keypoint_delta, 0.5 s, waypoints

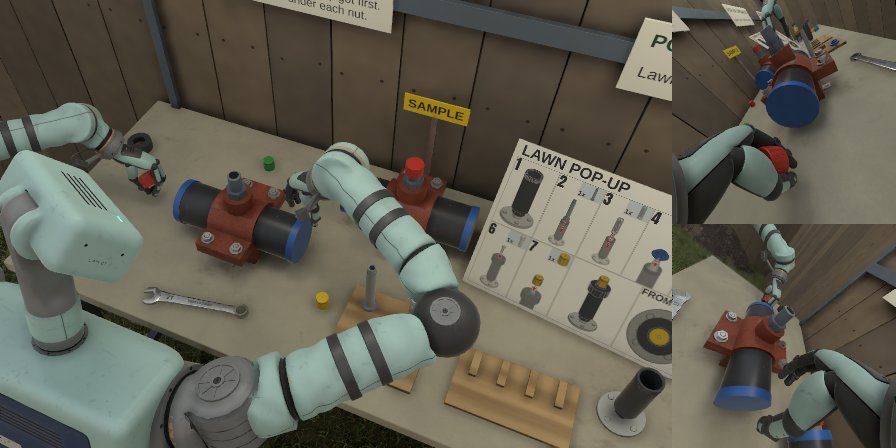R -64 861 738, 0 100 0, -59 0 81, 50, tips 12 8 104, 20 71 105, 6 71 105. L -403 974 894, 7 98 -17, -99 5 -12, 0, tips 11 -33 102, 20 -46 104, 4 -41 102. Base. Camera 1018, 0 77 63, 100 1 0

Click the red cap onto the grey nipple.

R500500500498500503503500496t500500500i500500500m500500500 L500525500499501500499501500t501490497i498505499m500500500 B500500500
